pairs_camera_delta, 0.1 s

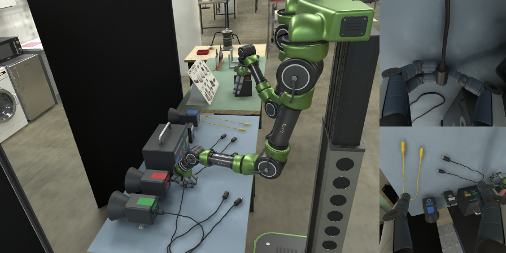R 275 -212 1736, -20 93 29, -18 26 -95, 126, tips 0 -75 146, 12 74 147, -12 74 147. L -23 296 1484, 9 75 65, -98 -3 18, 15, tips 0 15 127, 12 -17 129, -12 -17 130. Base. Camera 983, -10 -87 -49

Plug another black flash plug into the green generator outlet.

R: position x=+0 y=+0 z=+0 index index_x=+0 index_y=+0 index_z=+0 middle middle_x=+0 middle_y=+0 middle_z=+0 | L: position x=+8 y=-17 z=-8 grip=-15 thumb thumb_x=+0 thumb_y=-13 thumb_z=-7 index index_x=+0 index_y=+13 index_z=-6 middle middle_x=+0 middle_y=+14 middle_z=-7 | base forward=+0 left=+0 turn_left=+0.0
